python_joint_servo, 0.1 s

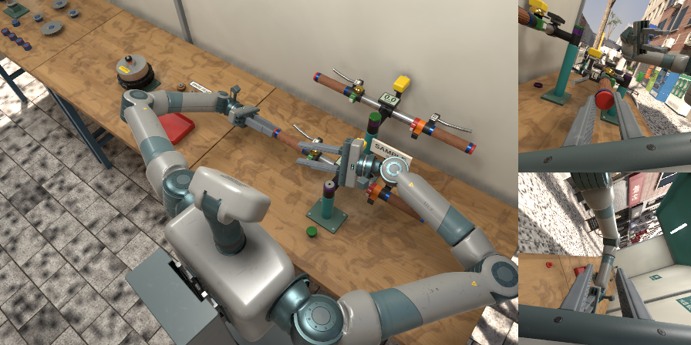R joints 81 33 -79 118 -28 33 -125, 405 121 346, -41 91 -9, 41 28 87, 40. L joints 74 79 -103 93 6 70 -91, 503 353 170, 13 -99 0, -86 -12 50, 31. Torso joints 710. Base. Camera -108 -372 1279, 34 47 -82, 73 -68 -9
right.servo_j([1.412, 0.569, -1.376, 2.065, -0.495, 0.578, -2.185])
right.gripper.move(0.040)
left.servo_j([1.289, 1.387, -1.795, 1.631, 0.107, 1.214, -1.582])
left.gripper.move(0.031)
torso.move(0.710)
base.move(0.000, 0.000, 0.000)

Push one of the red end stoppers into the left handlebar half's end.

right.servo_j([1.409, 0.573, -1.373, 2.067, -0.493, 0.580, -2.187])
left.servo_j([1.288, 1.377, -1.788, 1.665, 0.108, 1.171, -1.581])
left.gripper.move(0.021)
base.move(0.000, 0.000, 0.001)
